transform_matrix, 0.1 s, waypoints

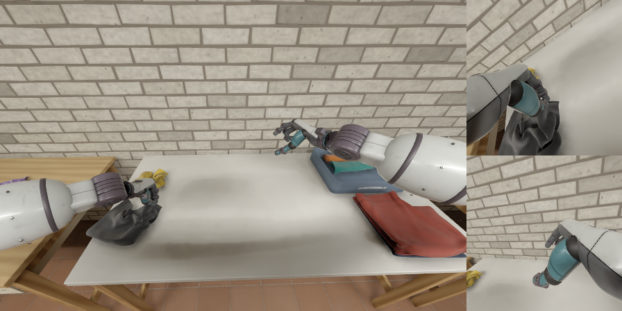R 747 -184 1128, 27 67 -69, 95 -7 30, 53, tips 21 7 153, 21 108 155, 9 54 93. L 624 353 893, 0 -1 -100, -100 -2 0, 0, tips 22 -57 149, 30 -68 153, 6 -67 153. Base. Head 0 38. Camera 175 0 1502, 79 0 -62, 0 -100 0
right matrix: -0.148 0.952 0.268 0.747 0.738 -0.075 0.671 -0.184 0.659 0.297 -0.691 1.128; gripper: 0.053; thumb: 0.021 0.007 0.153; index: 0.021 0.108 0.155; middle: 0.009 0.054 0.093
left matrix: 0.020 -1.000 0.003 0.624 -1.000 -0.020 -0.011 0.353 0.011 -0.002 -1.000 0.893; gripper: 0.000; thumb: 0.022 -0.057 0.149; index: 0.030 -0.068 0.153; middle: 0.006 -0.067 0.153
base: 0.000 0.000 0.000
head: -0.001 0.663

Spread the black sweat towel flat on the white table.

right matrix: -0.223 0.915 0.336 0.743 0.700 -0.090 0.709 -0.186 0.679 0.393 -0.620 1.142; gripper: 0.054; index: 0.021 0.106 0.155; middle: 0.009 0.054 0.092
left matrix: 0.019 -1.000 0.000 0.622 -1.000 -0.019 -0.002 0.340 0.002 0.000 -1.000 0.914; thumb: 0.025 -0.077 0.140; index: 0.029 -0.049 0.145; middle: 0.007 -0.061 0.150
